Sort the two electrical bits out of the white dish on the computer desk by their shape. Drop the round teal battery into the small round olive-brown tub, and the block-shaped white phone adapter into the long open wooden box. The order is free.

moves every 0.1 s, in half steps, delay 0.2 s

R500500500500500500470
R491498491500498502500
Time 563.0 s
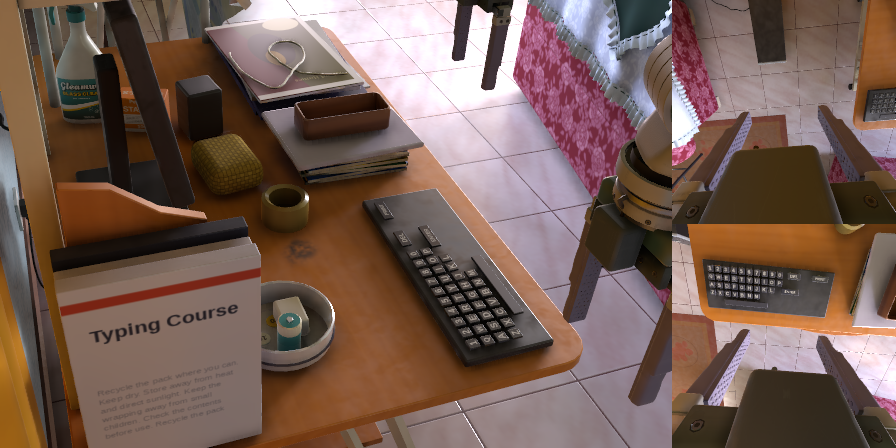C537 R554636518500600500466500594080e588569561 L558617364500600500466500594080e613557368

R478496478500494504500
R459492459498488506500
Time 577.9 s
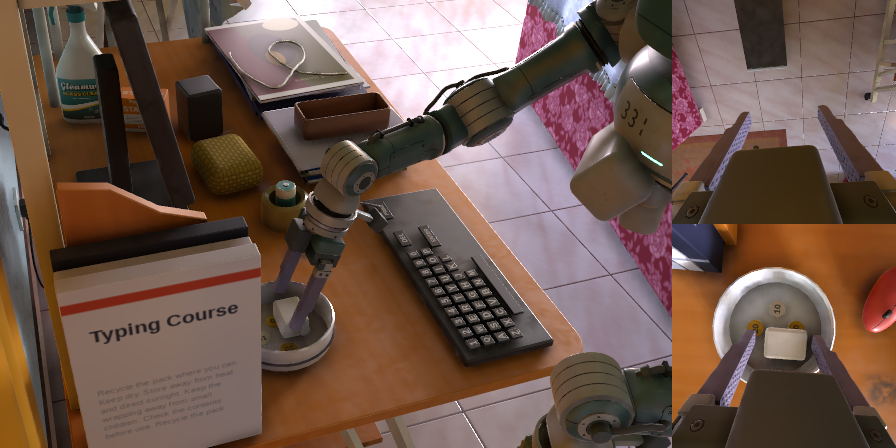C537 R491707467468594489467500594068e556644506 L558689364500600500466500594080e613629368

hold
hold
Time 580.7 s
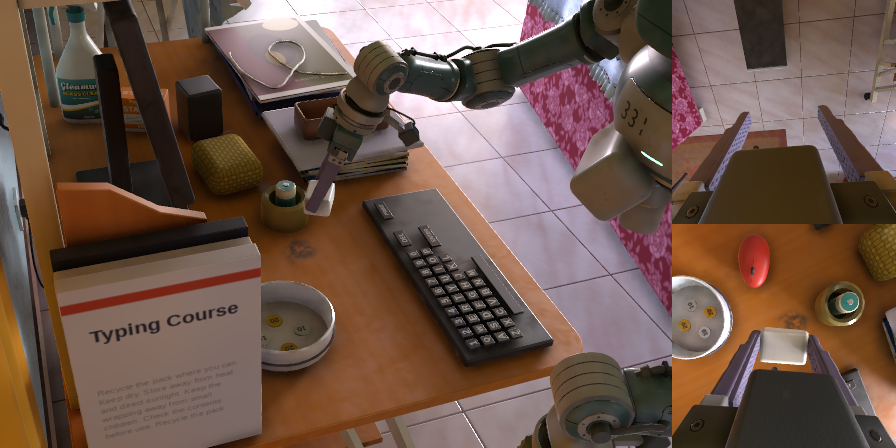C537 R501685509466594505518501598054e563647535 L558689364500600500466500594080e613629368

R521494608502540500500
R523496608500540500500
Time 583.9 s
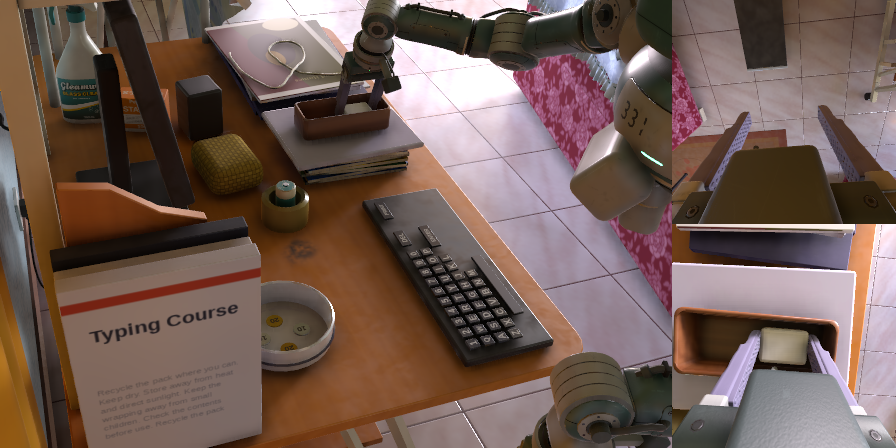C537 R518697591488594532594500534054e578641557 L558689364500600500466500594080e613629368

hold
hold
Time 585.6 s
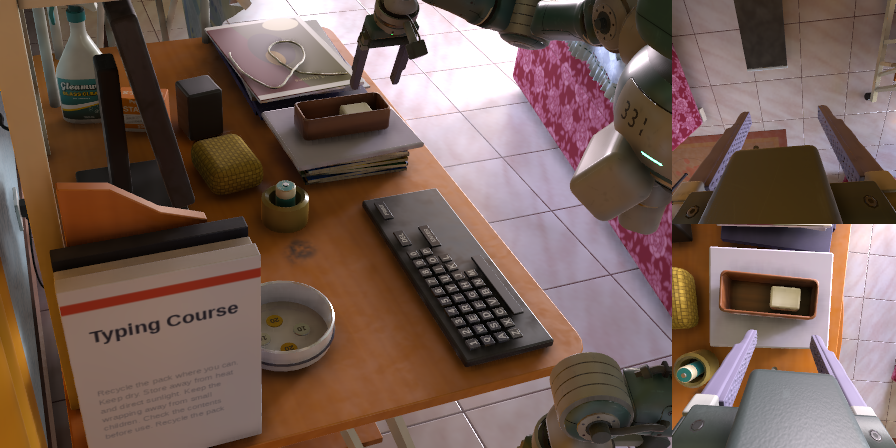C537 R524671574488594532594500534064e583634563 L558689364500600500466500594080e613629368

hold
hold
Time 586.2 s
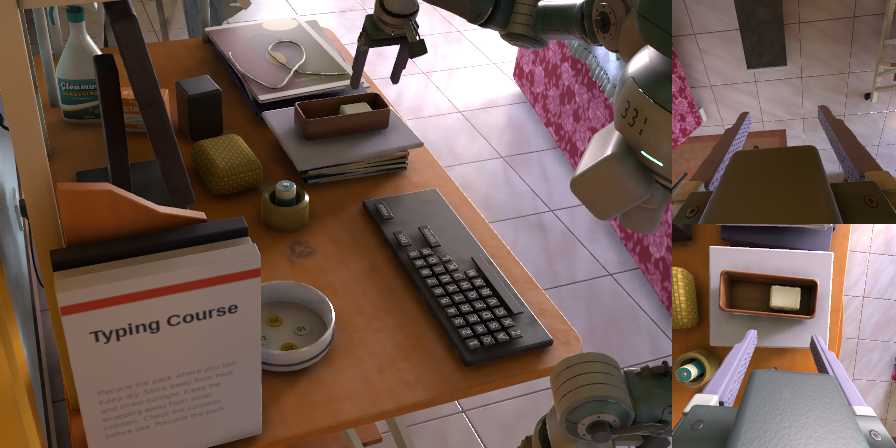C537 R524671574488594532594500534064e583634563 L558689364500600500466500594080e613629368

hold
hold
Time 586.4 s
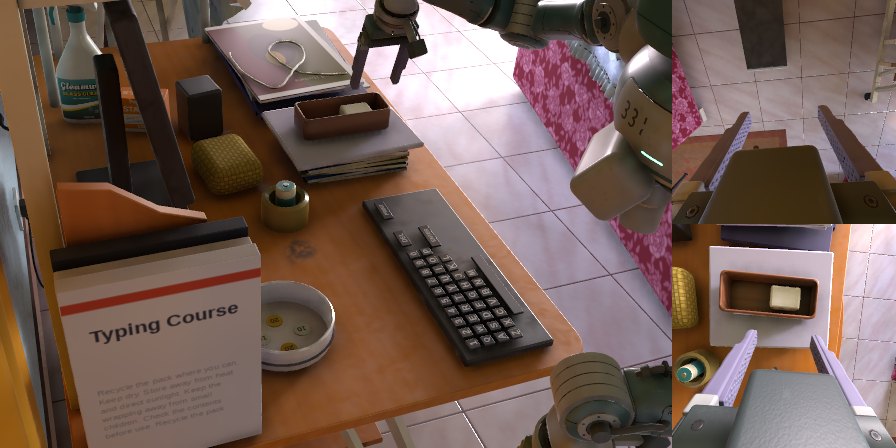C537 R524671574488594532594500534064e583634563 L558689364500600500466500594080e613629368

done
